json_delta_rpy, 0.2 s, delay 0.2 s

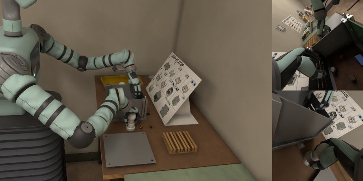R 510 -62 38, 0 0 -100, 92 38 0, 32, tips 13 16 104, 20 61 106, 6 60 105. L 551 108 113, 9 3 -100, -36 93 0, 36, tips 13 -15 105, 20 -64 106, 5 -64 105. Base. Camera 298 -986 708, 21 86 -46, 98 -19 8

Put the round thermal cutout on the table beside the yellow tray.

{"right": {"position": {"x": 0.0, "y": -0.1, "z": 31.9}, "grip": 0.75, "thumb": {"thumb_x": -0.1, "thumb_y": -10.5, "thumb_z": 0.0}, "index": {"index_x": 0.0, "index_y": 10.8, "index_z": 0.0}, "middle": {"middle_x": 0.0, "middle_y": 11.0, "middle_z": 0.0}}, "left": {"position": {"x": 0.3, "y": -0.2, "z": -21.7}}}
